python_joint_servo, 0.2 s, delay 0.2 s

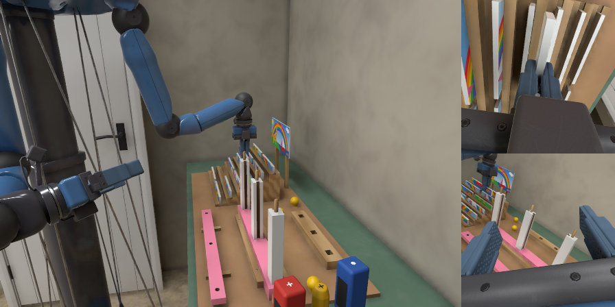R joints 26 -8 104 96 -104 69, 402 -135 374, 21 98 7, 85 -22 48, 94. L joints 57 8 100 0 -108 -108, 296 553 209, 0 0 -100, -77 -63 0, 8. Torso joints 841. Base. Camera 873 -495 581, -50 81 -29, 86 52 -3
right.servo_j([0.460, -0.133, 1.815, 1.671, -1.811, 1.203])
right.gripper.move(0.094)
left.servo_j([0.999, 0.138, 1.742, -0.003, -1.877, -1.886])
left.gripper.move(0.008)
torso.move(0.841)
base.move(0.000, 0.000, 0.000)

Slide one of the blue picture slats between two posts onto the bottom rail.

left.servo_j([0.705, 0.137, 1.826, 0.004, -1.962, -1.589])
left.gripper.move(0.000)
